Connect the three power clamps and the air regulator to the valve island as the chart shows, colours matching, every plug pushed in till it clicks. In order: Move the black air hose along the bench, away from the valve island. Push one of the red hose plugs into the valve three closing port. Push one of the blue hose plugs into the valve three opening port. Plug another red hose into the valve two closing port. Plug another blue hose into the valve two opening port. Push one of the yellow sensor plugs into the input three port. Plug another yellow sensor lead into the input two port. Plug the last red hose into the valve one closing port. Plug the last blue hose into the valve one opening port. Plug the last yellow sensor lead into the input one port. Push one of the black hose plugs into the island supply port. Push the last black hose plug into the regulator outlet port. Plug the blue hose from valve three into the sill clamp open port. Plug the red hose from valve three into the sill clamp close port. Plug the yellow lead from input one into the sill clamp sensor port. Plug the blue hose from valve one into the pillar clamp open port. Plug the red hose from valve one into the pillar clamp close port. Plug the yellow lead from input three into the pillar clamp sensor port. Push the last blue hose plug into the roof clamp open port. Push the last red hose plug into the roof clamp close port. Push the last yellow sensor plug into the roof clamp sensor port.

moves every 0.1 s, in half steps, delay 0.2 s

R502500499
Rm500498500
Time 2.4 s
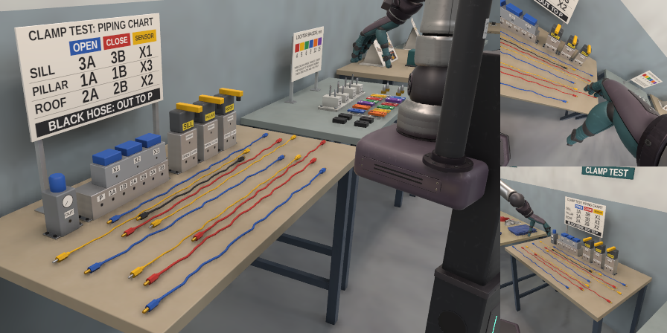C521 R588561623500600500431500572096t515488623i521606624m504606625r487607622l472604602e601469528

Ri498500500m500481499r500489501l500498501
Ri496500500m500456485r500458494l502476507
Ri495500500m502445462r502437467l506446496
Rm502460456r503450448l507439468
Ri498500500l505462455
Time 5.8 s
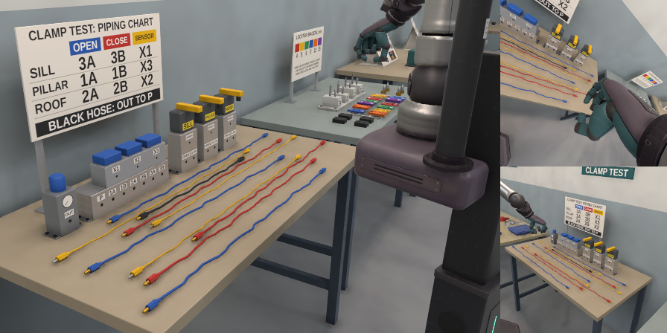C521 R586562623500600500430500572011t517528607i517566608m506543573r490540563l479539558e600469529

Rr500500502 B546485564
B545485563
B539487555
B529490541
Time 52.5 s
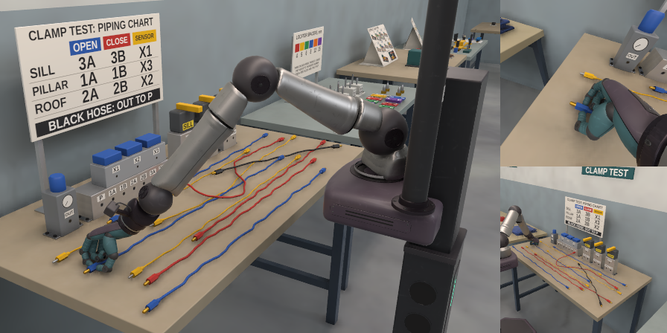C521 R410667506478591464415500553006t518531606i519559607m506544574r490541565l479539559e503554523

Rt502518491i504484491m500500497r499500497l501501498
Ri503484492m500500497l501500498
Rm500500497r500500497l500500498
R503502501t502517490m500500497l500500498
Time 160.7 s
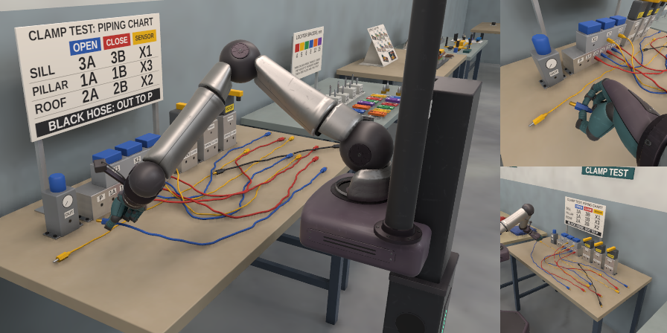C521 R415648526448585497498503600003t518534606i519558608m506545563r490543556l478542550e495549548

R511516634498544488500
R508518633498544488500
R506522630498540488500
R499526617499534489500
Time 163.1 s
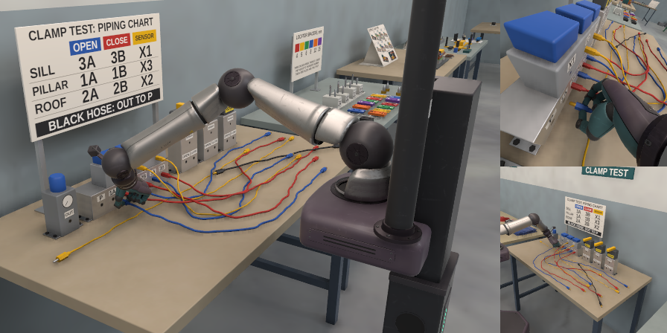C521 R412660579466592518549502587003t518534606i519558608m506545563r490543556l478542550e493568558

R491498508
R492498507
R494498506
R496498505
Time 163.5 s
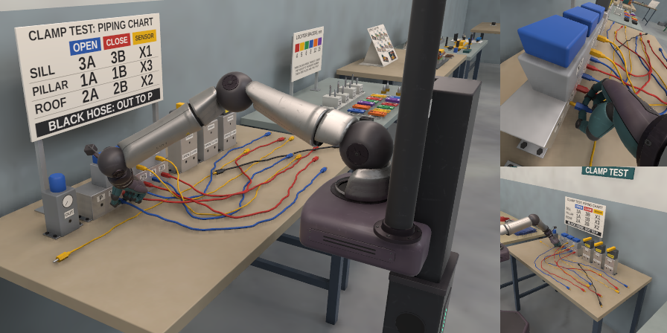C521 R409660581465592518549502587003t518534606i519558608m506545563r490543556l478542550e492570558

Rt502509495i501492497
Rt502511494i501491496
Rt503512493i502489495
Rt503514492i503488493
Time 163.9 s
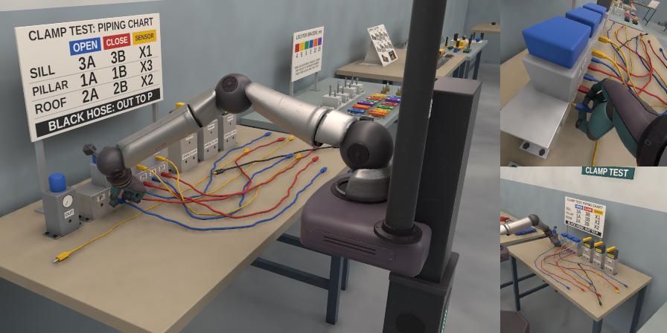C521 R408660581465592518549502587003t518534606i519558608m506545563r490543556l478542550e491571557

Rt503515491i503486492
Rt503516490i501485491
hold
Ri502487492
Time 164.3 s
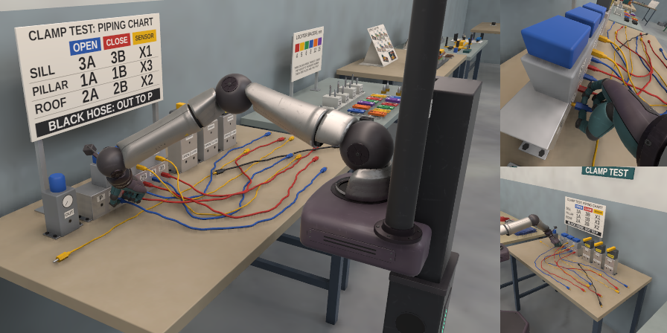C521 R408660582465592518550502587002t518534606i522558608m506545563r490543556l478542550e491571557

hold
hold
R501496502t504520487i504483489
R498494501503500501500t504521486i504482488
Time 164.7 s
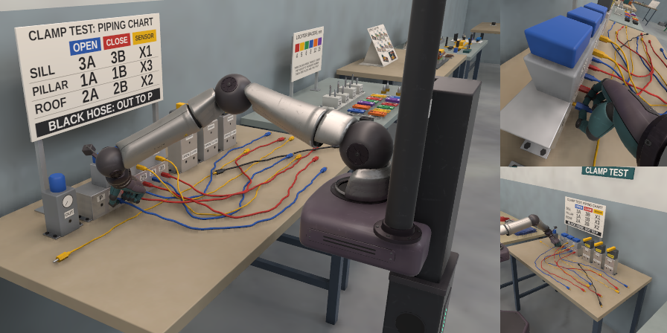C521 R407660581465592518549502587002t518534606i518557607m506545563r490543556l478542550e491571557

R495494503506500499500i504481488
R491492505508500498500
R488492507511500496500
R486492508514500497500
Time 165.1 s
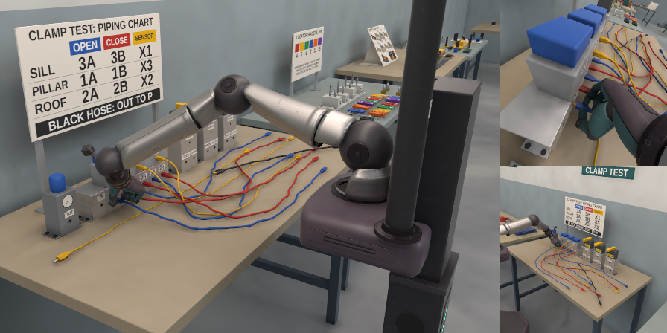C521 R407660581466592520549500587002t518535606i519558607m506545563r490543556l478542550e491571557

R485492506516500496500
R483490507516500496500
R483492507516500496500t504520487i505480485
R483494507514500497500
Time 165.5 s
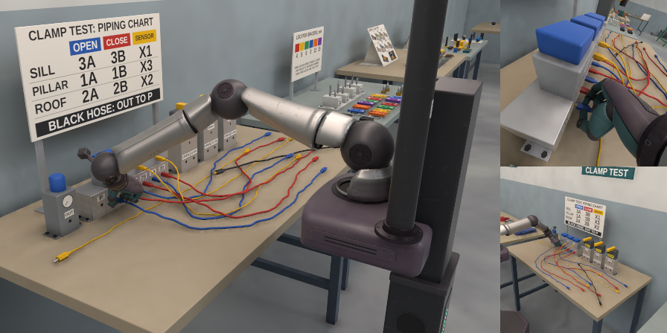C521 R407659582469591526549492587001t517535605i518558608m506545563r490543556l478542550e488574553

R483496507514498497500
R485496506512498498500
hold
R487496505
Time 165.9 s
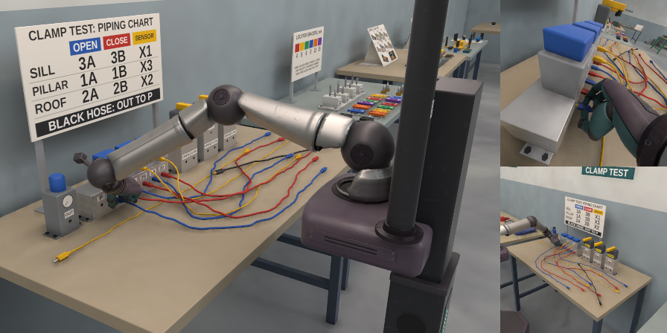C521 R406659582471590534549484586001t515536605i518559608m506545563r490543556l478542550e486576550

R487496505502500499500
hold
hold
R489494504500498500500
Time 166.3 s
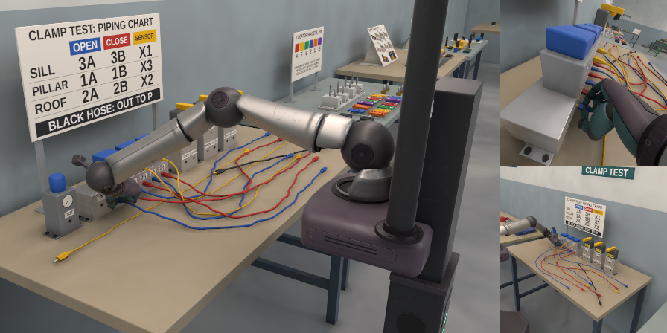C521 R406660583472589536549481585001t515536605i518559607m506545563r490543556l478542550e485577548

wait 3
R488492502
R484490500
R483488498
R482488496
R481488495
R480490493
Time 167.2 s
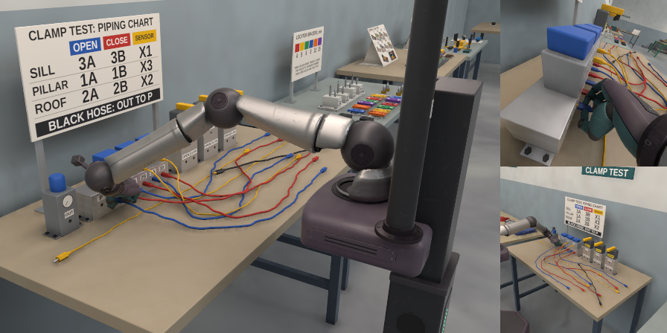C521 R405660583472589536549481585001t515536605i518559608m506545563r490543556l478542550e485578548

R480492493
R480494493
R481498495
R481498495
